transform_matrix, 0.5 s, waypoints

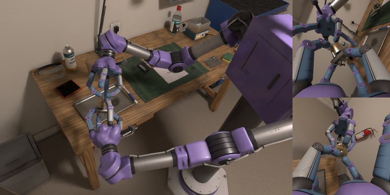R 713 -177 290, 28 82 -50, 95 -30 5, 14, tips 0 -17 163, 146 0 158, 0 17 163, -146 0 157. L 727 -129 255, -4 -100 0, -95 4 -32, 38, tips 0 27 176, 60 0 179, -4 -30 178, -59 0 178. Camera 782 438 993, -27 -61 -75, -95 30 10
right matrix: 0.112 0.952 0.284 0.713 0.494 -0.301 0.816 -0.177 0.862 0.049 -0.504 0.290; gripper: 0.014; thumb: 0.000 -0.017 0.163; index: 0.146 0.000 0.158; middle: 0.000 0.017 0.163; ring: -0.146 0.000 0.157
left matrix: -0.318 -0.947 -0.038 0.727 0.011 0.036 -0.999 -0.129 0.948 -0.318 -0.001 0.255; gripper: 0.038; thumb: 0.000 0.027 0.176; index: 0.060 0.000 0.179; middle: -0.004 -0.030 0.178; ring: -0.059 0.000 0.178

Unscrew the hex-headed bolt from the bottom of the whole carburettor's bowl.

right matrix: 0.791 0.537 0.295 0.713 0.190 -0.673 0.715 -0.176 0.582 -0.509 -0.634 0.291; thumb: 0.000 -0.017 0.164; middle: 0.001 0.017 0.163
left matrix: -0.318 -0.948 -0.037 0.727 0.011 0.036 -0.999 -0.129 0.948 -0.318 0.000 0.255; gripper: 0.023; thumb: 0.000 -0.001 0.160; index: 0.059 0.000 0.179; middle: -0.001 0.021 0.135
